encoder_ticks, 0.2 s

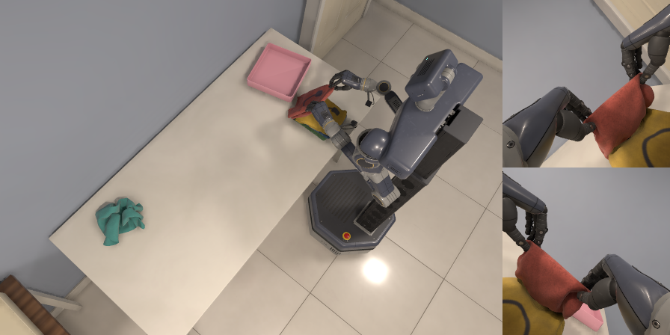R joints 29 -27 -20 130 50 -42 -58, 426 -109 185, 65 27 -71, 65 27 71, 3, tips 15 31 125, 20 49 125, 3 49 126, -12 47 121, -27 49 110. L joints 18 -28 -32 129 17 -27 -33, 418 45 186, 66 -24 -71, -65 28 -70, 4, tips 16 -33 125, 22 -52 126, 4 -51 128, -12 -47 121, -28 -49 110. Torso joints 578. Base. Camera 8 1024 1747, 25 -32 -91, -76 -65 2
2380,1745,1815,3524,2622,1572,1393,3,15,31,125,20,49,125,3,49,126,-12,47,121,-27,49,110,2248,1730,1684,3518,2246,1744,1674,4,16,-33,125,22,-52,126,4,-51,128,-12,-47,121,-28,-49,110,578,0,0,2048

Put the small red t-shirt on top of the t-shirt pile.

2376,1738,1822,3525,2632,1574,1382,0,16,51,118,20,40,121,4,42,123,-12,47,121,-28,50,110,2245,1724,1687,3520,2246,1745,1673,0,17,-55,117,20,-39,121,5,-42,123,-12,-47,121,-28,-49,110,578,0,0,2048
